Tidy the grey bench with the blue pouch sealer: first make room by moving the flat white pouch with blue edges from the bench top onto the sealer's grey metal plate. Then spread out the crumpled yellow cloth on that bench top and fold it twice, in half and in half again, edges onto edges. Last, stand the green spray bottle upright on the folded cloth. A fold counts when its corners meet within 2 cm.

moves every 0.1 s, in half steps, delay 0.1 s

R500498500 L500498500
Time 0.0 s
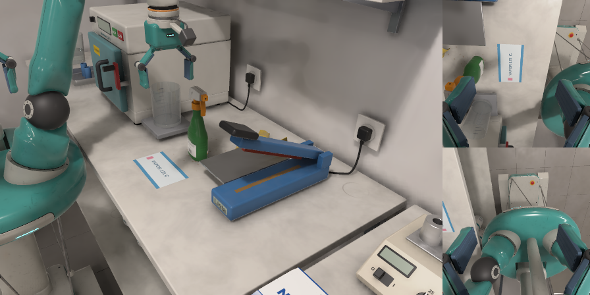C530 R405556384500600500417500445096e338522393 L474570442500600500417500445096e414519482

R492498496 L498502504500496500500
R477498489 L496510508500490500495
R458496479 L492522513500484500500
R439496467 L490532520500476500491
R427498456 L486540525500470500500
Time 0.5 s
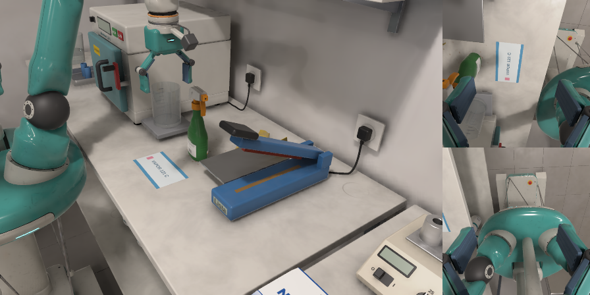C530 R397556380500600500417500445096e329519391 L472575445500600500424500435090e412519484

R416498452 L485546528500466500492
R412496450 L485548528500464500500
R412496450 L485548528500464500495
R412498450 L485548528502464499500
R412498450 L485548528502464499496
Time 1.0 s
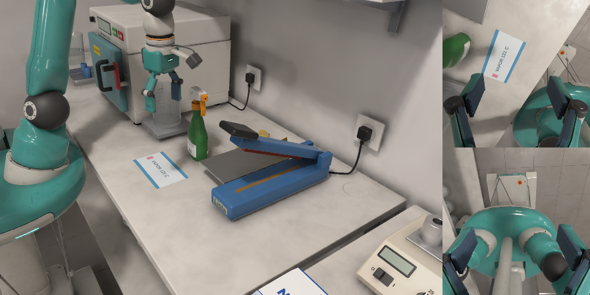C530 R373556367501600500417501445096e307517389 L469588452500600500449500414078e407518486

R416496452 L484548529500464500500
R424496456 L484548529500464500496
R438498466 L485548528500464500500
R457498474 L487548527500466500496
R477496485 L485548528500466500500
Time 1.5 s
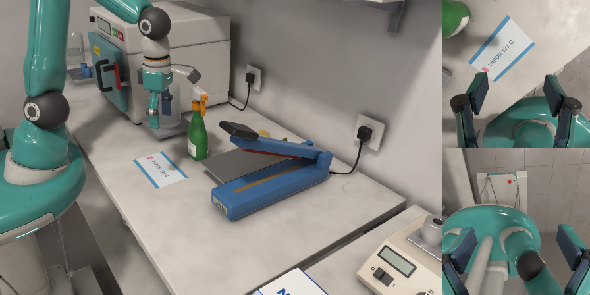C530 R355556357501600500417501445096e294518391 L465602460500600499481499402066e404518486

R491498494 L487548529502464499495
L487548529502464499500
L485548528500464500496
L486550525500464500500
L488550521500464500497
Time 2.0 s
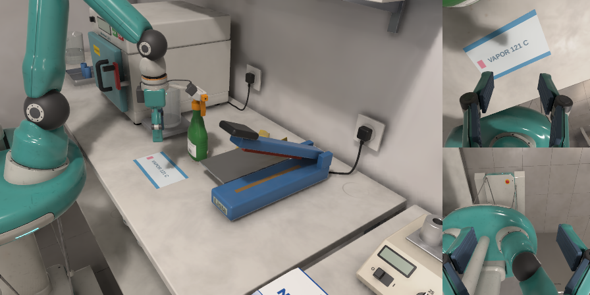C530 R353556356500600500417500445096e294518391 L461618468500600500519500402055e405517484

L491550519500470500500
L492548516500476500500
L494552512502482499500
L494556509502488499496
L496554505500492500500
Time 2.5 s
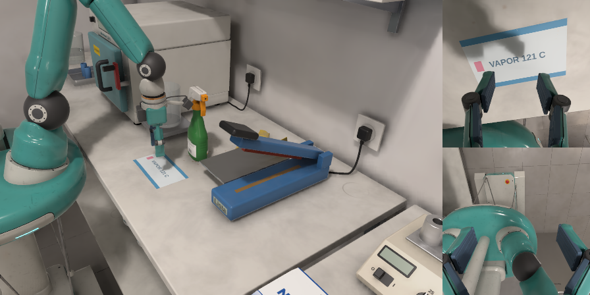C530 R353556356500600500417500445096e294518391 L460632471500600500536500407050e413519482

L500544503500494500500
L500526503500496500500
L498508501500498500500
hold
hold
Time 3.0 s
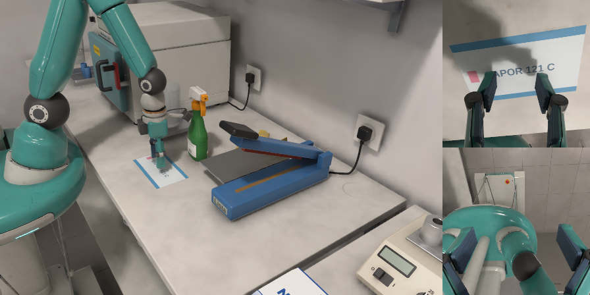C530 R353556356500600500417500445096e294518391 L459638472500600500539500408050e419521482

L500498500
hold
hold
R498494501 L500496500
hold
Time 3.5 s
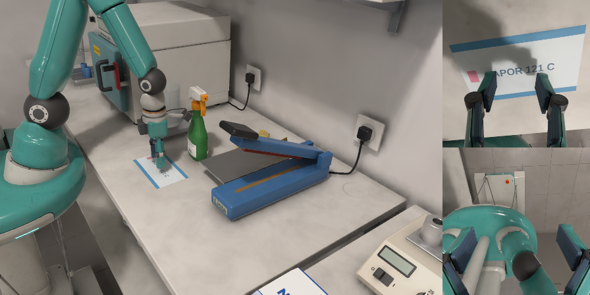C530 R353556356500600500417500445096e294518391 L459638471500600500539500408050e419521482

hold
R500498500
L500500500
L498504501
L498506501
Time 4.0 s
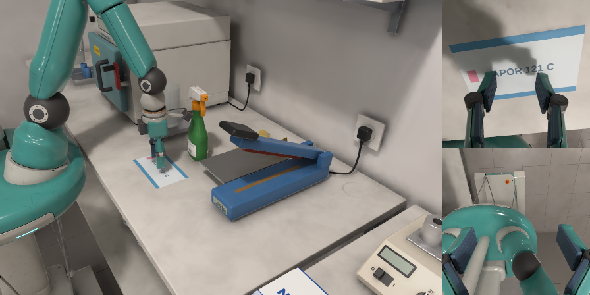C530 R353556356500600500417500445096e294518391 L459639471500600500539500408050e420521482

L501508502
L501508502
L500506500
L498506501
L500508500
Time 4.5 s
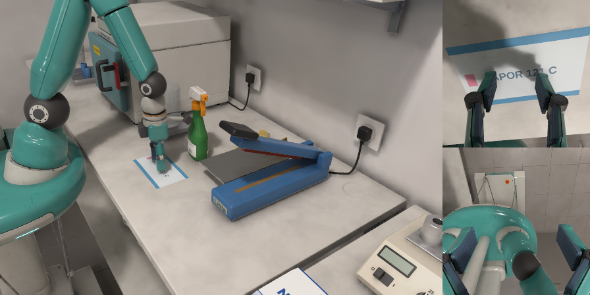C530 R353556356500600500417500445096e294518391 L459641472500600500539500408050e422522482

L500508500
L500506500
L500506500
L500506500
L500508500
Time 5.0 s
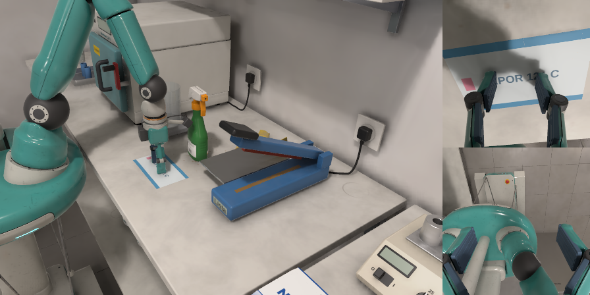C530 R353556356500600500417500445096e294518391 L459643471500600500539500408050e425523482

L500498500
hold
hold
hold
hold
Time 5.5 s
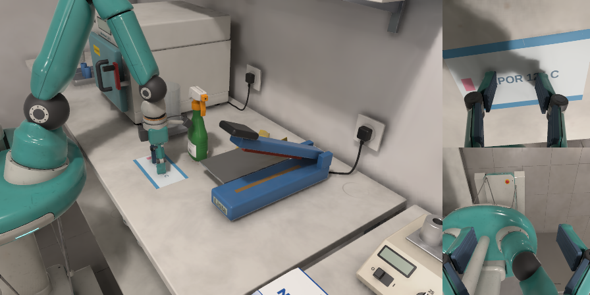C530 R353556356500600500417500445096e294518391 L459643471500600500539500408050e424523482

hold
L499498496500506500500
L502498489500514500500
L503498480500522500500
L505498472500528500500
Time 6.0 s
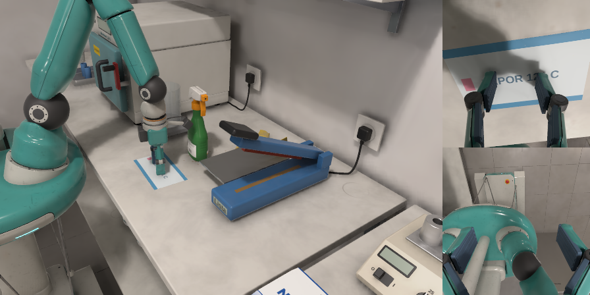C530 R353556356500600500417500445096e294518391 L460643469500600500530500405050e425523481

L504498468500534500500
L503500466500536500500
L502500464500538500500
L503500463500538500500
L503500463500538500500
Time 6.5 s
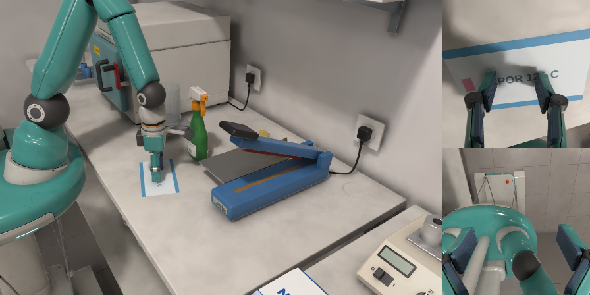C530 R353556356500600500417500445096e294518391 L460643460500600500497500400050e428524479

L503500463500538500500
L503500463500538500500
L503500463500538500500
L504500465500538500500
L504500465500538500500
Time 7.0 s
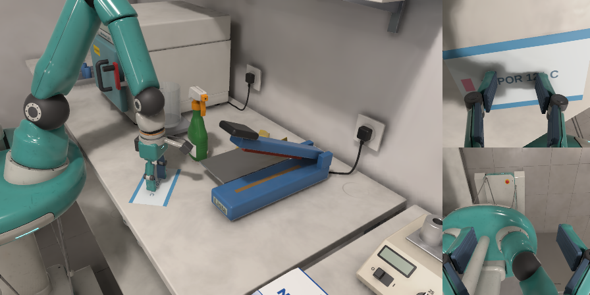C530 R353556356500600500417500445096e294518391 L461643449500600500459501409050e431525476

L503500463498538501500
L503500463500538500500
L504500465500536500500
L504502465500538500500
L503502463500538500500
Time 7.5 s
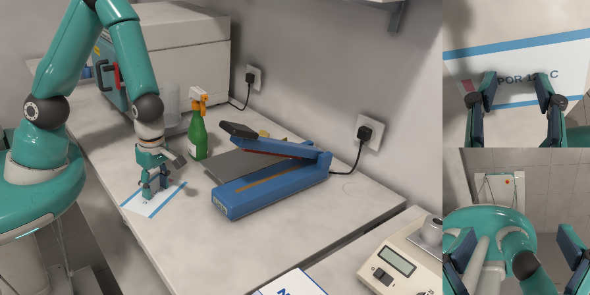C530 R353556356500600500417500445096e294518391 L462643440500600500432500427050e434527471

L503502463500538500500
L504502465500538500500
L504502465500536500500
L503502466500534500500
L502502469500532500500
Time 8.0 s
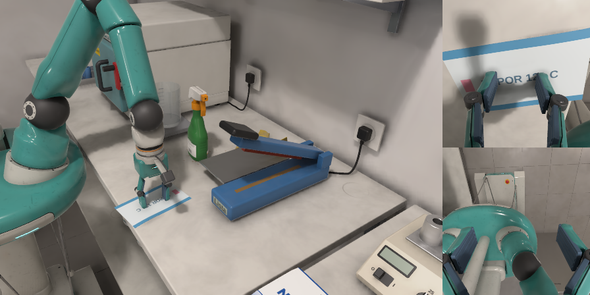C530 R353556356500600500417500445096e294518391 L463643430500600500411500454050e437528466

L502502476500526500500
L501502484500518500500
L501502492
hold
hold
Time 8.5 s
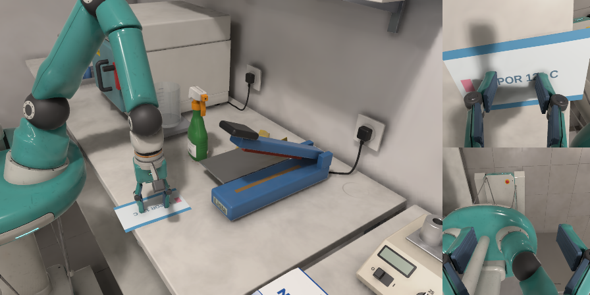C530 R353556356500600500417500445096e294518391 L463643426500600500405500467050e438529464

hold
L497486500500498500504
L493472497499498498505
L488464494504496492500
L481464491511492485500
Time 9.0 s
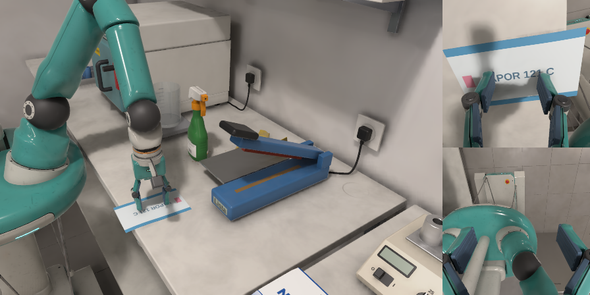C530 R353556356500600500417500445096e294518391 L462639425503600501406503466055e435527465

L478470486515492479500
L477478485517492476497
L477482485519490472500
L475482486518490470500
L474486484517490468496
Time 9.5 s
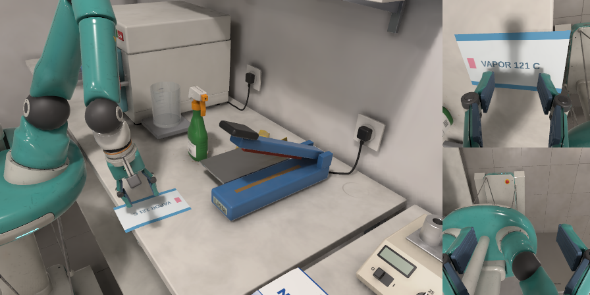C530 R353556356500600500417500445096e294518391 L454632421529594519414534461051e429524459

L476490483515490470500
L476494483516492471500
L474498484518494470500
L474504484518494470500
L473508483516494471500
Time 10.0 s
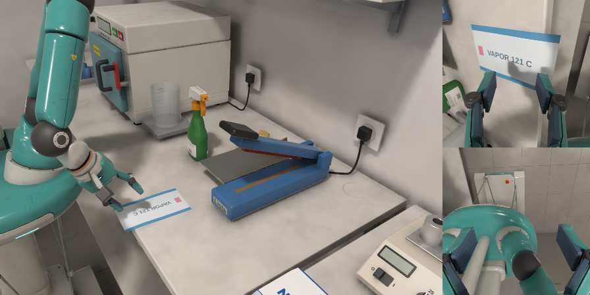C530 R353556356500600500417500445096e294518391 L447632417552578535431562463051e426527439

L473512483515496470500
L474514484517496468500
L474516484517496468500
L473516483515496470500
L474516484515498472500
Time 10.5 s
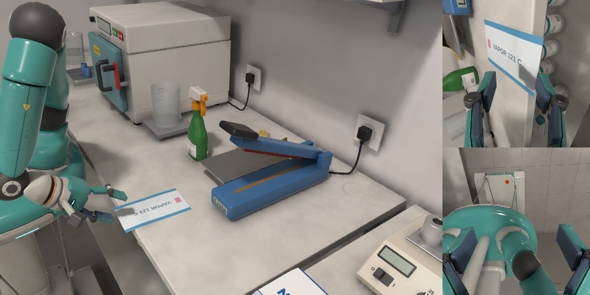C530 R353556356500600500417500445096e294518391 L441637413569556546452583471051e418539413

L478514486514498475500
L483510490510498480500
L488506494508500487500
hold
hold
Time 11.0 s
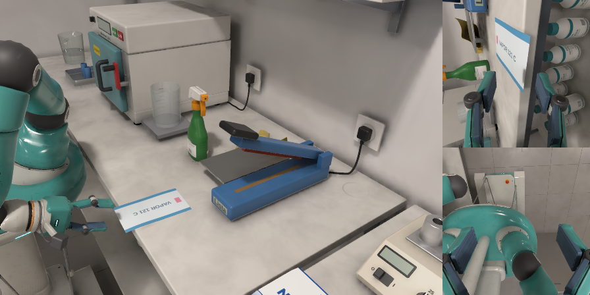C530 R353556356500600500417500445096e294518391 L437639410577540550466592478051e412549401

hold
L509502506
L517508510
L525510514
L526512516
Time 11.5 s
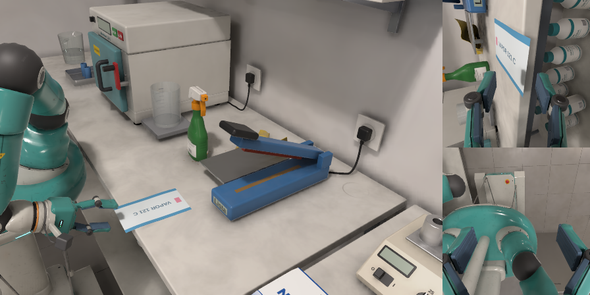C530 R353556356500600500417500445096e294518391 L440641412576541550466591478051e415551402

L525510514
L521508512499500498484
L513504508
L505500504500500500471
hold
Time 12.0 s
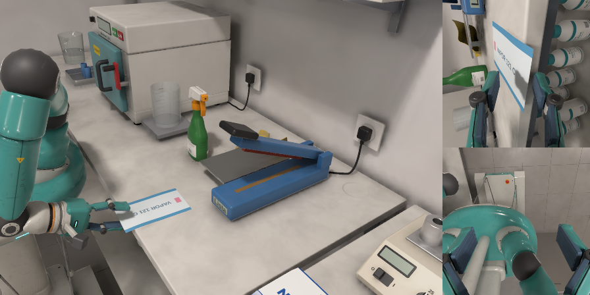C530 R353556356500600500417500445096e294518391 L445643414576540550466591478030e420553402

L498498501500500500479
hold
L500498503500500500484
L500498500
L499496498
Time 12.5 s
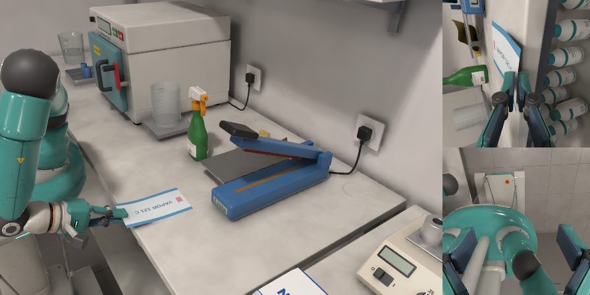C530 R353556356500600500417500445096e294518391 L445643414576540550466592478002e420553402

L497498500
hold
hold
L501486502496500505500
L505466504493498510500
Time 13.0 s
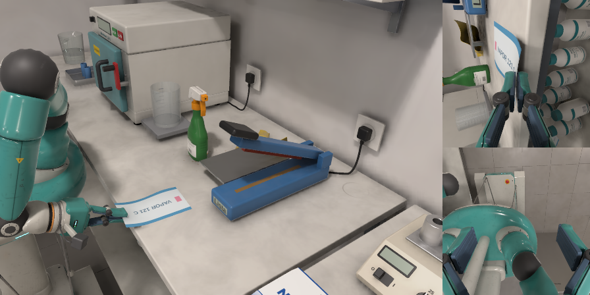C530 R353556356500600500417500445096e294518391 L445642414576541550466591478001e420551403

L511440509489498515500
L517422513486500518500
L524416517482500523500
L532416521481500528500
L540414525479500530500
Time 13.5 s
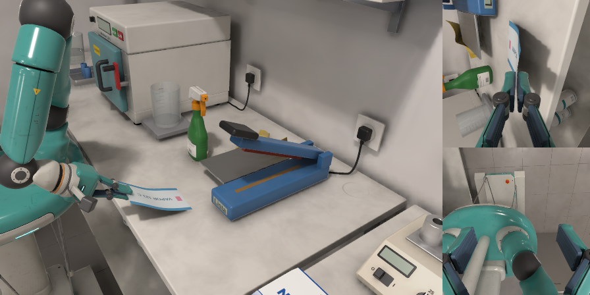C530 R353556356500600500417500445096e294518391 L452620418564565542446576465001e423528433

L547412531479500530500
L551416537485500523500
L558420542489500515500
L563426546494500509500
L568432550496500505500
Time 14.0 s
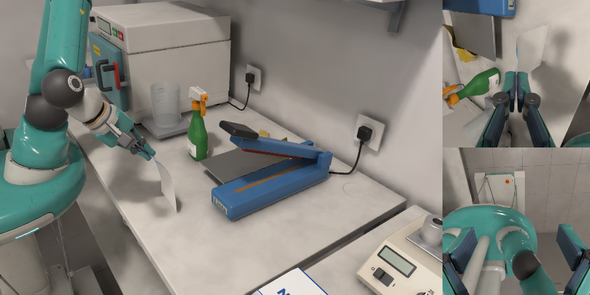C530 R353556356500600500417500445096e294518391 L466601428551579534434562456001e421520469

L574444555
L579458559500500500500
L585474560
L588488560
L589496562
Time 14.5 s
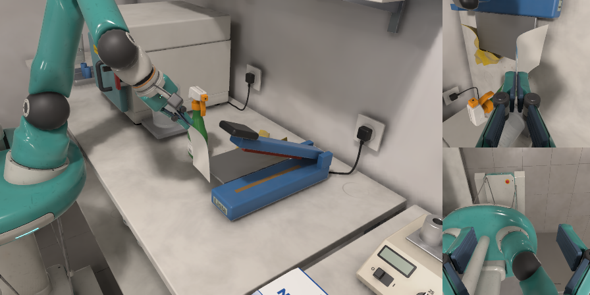C530 R353556356500600500417500445096e294518391 L488592443550580533434560455001e419520478

L589500562
L589500559503500498500
L589502559
L588506557
L580514553500502497500
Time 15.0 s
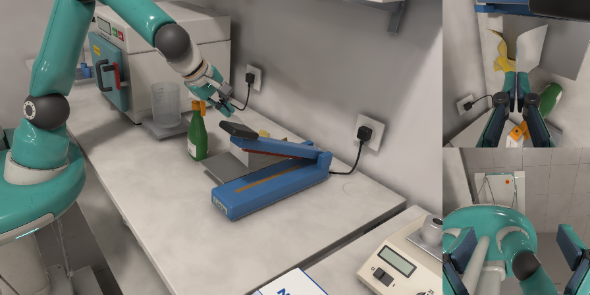C530 R353556356500600500417500445096e294518391 L512592459550579534434561456001e426522476

L548538532503502493500
L509562506507500490500
L473566480513500483500
L455556468516500478500
L449550467516500478500
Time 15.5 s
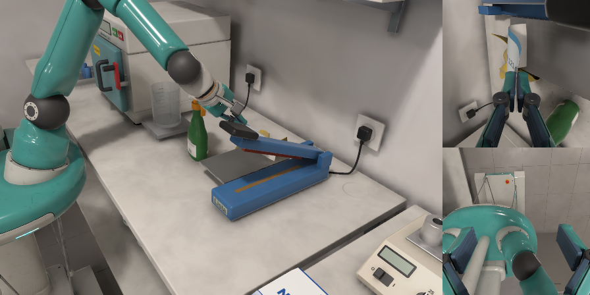C530 R353556356500600500417500445096e294518391 L512607459562567541444574463001e431525472

L455548471515500479500
L463550475513500481500
L468550479512500482500
L472548481508500484500
L477544485508500487500
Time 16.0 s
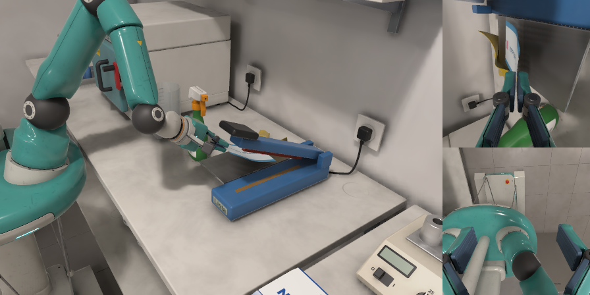C530 R353556356500600500417500445096e294518391 L503619453571552547456585471001e440530462

L483538490506500491500
L487532492505500494500
L492518496
hold
L498498501
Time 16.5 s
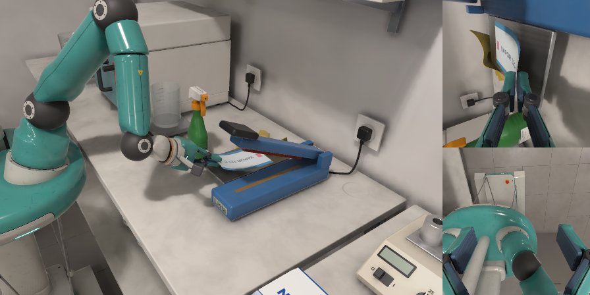C530 R353556356500600500417500445096e294518391 L500626451574547549461588475001e446536456

hold
hold
L498498501500500500513
L494496499498500501521
L483490490495500506500
L472484481493500510521
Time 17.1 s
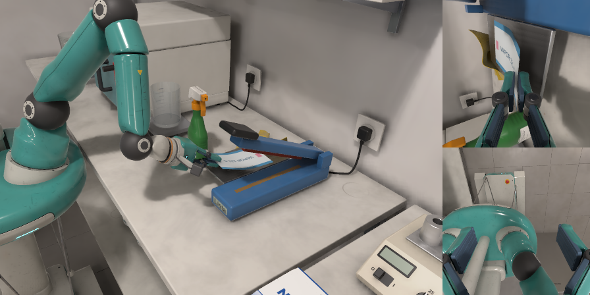C530 R353556356500600500417500445096e294518391 L499626451573548548460588474012e444534456

L461470476488500518500
L455458478485500523504
L460444492483502527500
L468438503482504530505
L475434510481506531500
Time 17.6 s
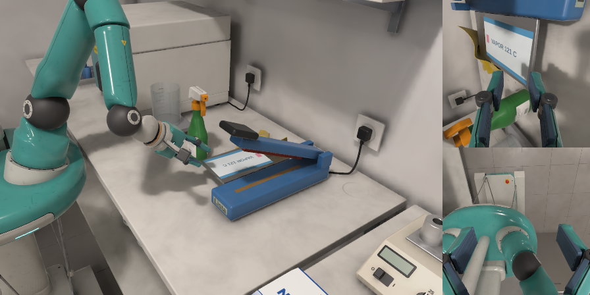C530 R353556356500600500417500445096e294518391 L488614447560570539441572463037e428523469

L478434514481506531506
L481432521481504528500
L487428529483504527507
L493424542484504529500
L498422556484504529509
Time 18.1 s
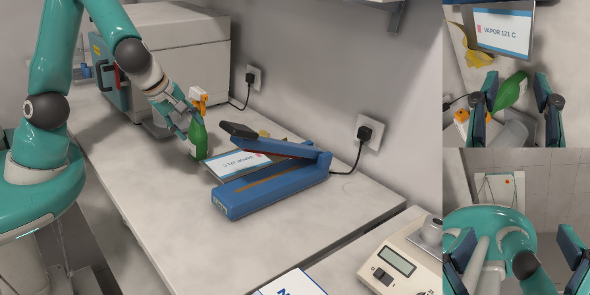C530 R353556356500600500417500445096e294518391 L484598453542587525424549457050e410519485

L503426566484502529500
L505434573484502529505
L507448581484504529500
L509464587484504529500
L509480587484502526500
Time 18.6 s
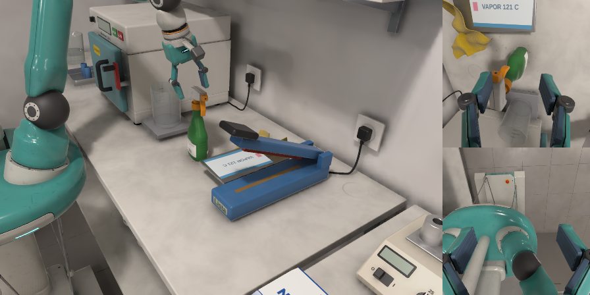C530 R353556356500600500417500445096e294518391 L486580472517598510414520453060e407518484

L508494580488502524500
L504500561491502519500
L503502542495502511500
L501500522498500504500
hold
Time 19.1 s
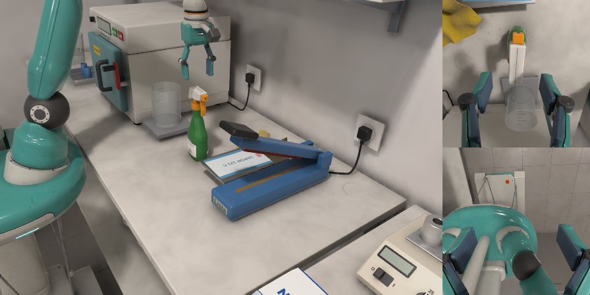C530 R353556356500600500417500445096e294518391 L488579489501600500411501454060e416520482

hold
hold
L498512501
L497526502501500502496
L494538505
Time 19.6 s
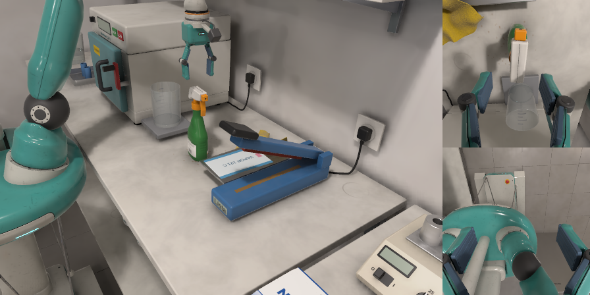C530 R353556356500600500417500445096e294518391 L488581489501600500411500454060e416520482

L494548505500500500493
L495550504
L497544502500500500497
L498536501
L500528500500500500480
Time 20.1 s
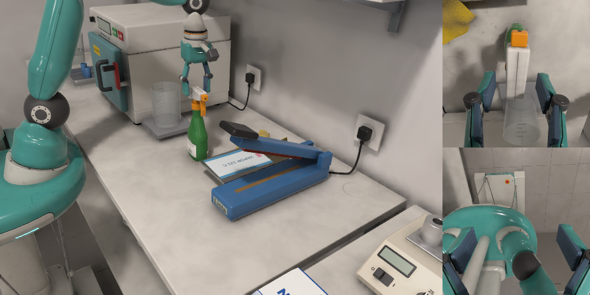C530 R353556356500600500417500445096e294518391 L487594490500600500411500453050e417520482

hold
L500500500500500500469
hold
L500498500500500500490
L500498500500500500490
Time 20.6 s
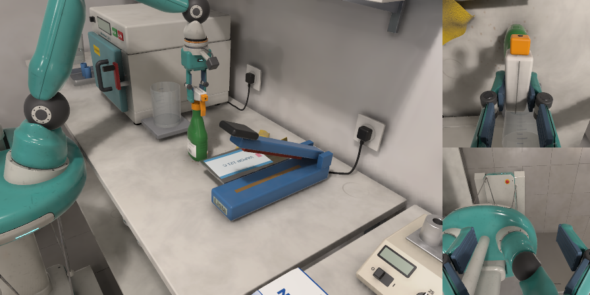C530 R353556356500600500417500445096e294518391 L487597490500600500411500453024e418520483

L500496500500500500490
hold
L500498500
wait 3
L498482501
L495468496
L485458479500500497500
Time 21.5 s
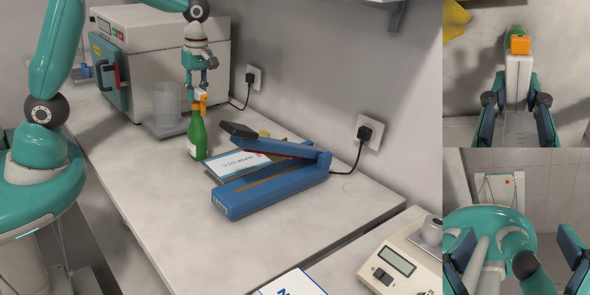C530 R354556356500600500417500445096e294518391 L487595490499600500411499453023e417520482

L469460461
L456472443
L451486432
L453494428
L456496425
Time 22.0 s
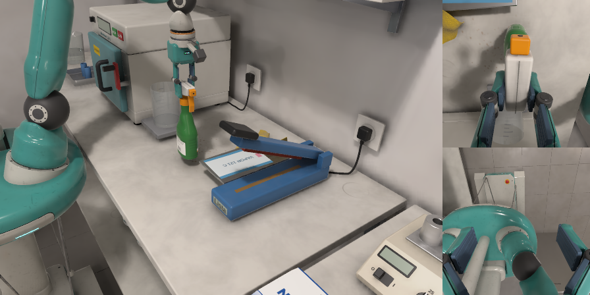C530 R353556356500600500417500445096e294518391 L476589475501600501411501453023e405517483

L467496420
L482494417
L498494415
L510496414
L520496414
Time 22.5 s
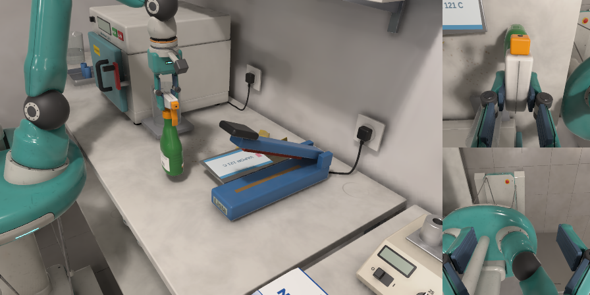C530 R353556356500600500417500445096e294518391 L471589455501600501411501453023e408518485

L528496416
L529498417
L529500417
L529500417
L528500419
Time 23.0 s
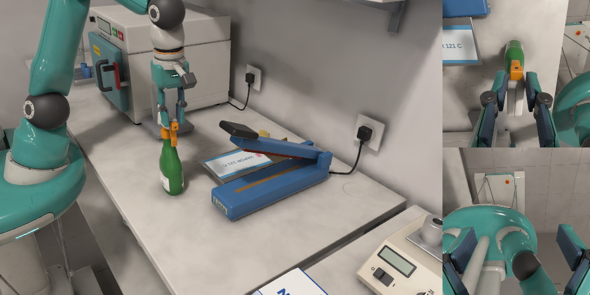C530 R353556356500600500417500445096e294518391 L478589432500600501412501453016e423521475

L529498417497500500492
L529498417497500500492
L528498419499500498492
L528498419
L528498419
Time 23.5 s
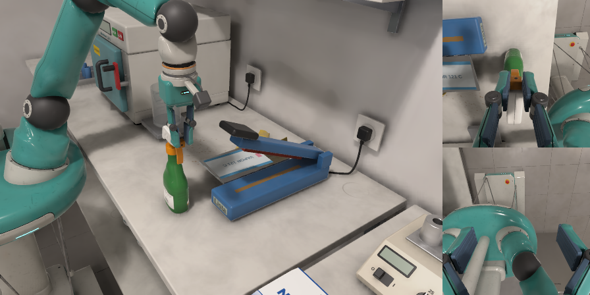C530 R353556356500600500417500445096e294518391 L485589409500600501411501454016e435527458

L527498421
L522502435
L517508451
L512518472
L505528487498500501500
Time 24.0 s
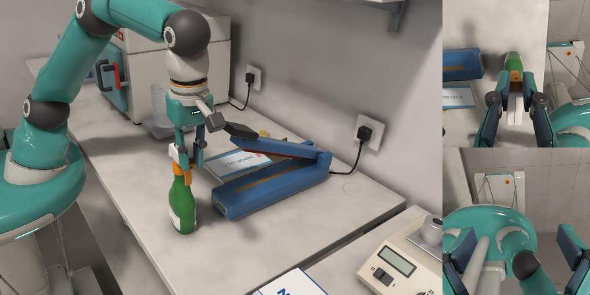C530 R353556356500600500417500445096e294518391 L490590392501600501411501454016e441535444

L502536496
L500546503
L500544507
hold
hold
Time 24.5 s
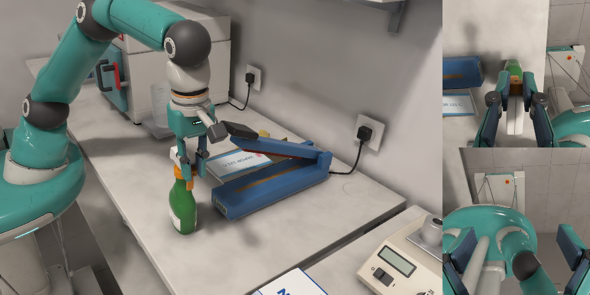C530 R353556356500600500417500445096e294518391 L491593390503600499411502454016e442536443

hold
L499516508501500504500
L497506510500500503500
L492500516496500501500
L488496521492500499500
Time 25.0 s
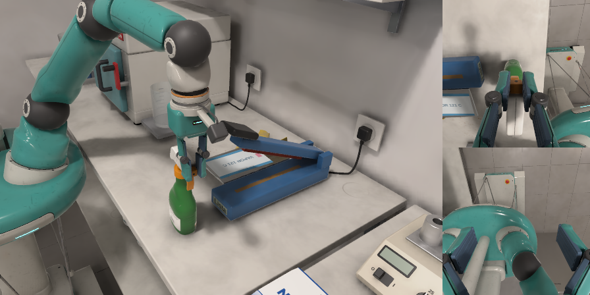C530 R353556356500600500417500445096e294518391 L491592391503600497411501454015e441534446

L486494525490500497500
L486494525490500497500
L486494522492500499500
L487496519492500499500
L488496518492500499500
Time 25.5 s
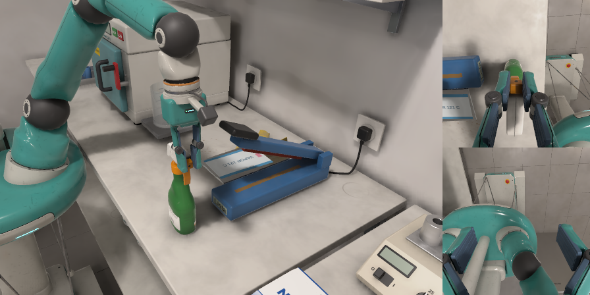C530 R353556356500600500417500445096e294518391 L488591396507599488411501454015e435528457

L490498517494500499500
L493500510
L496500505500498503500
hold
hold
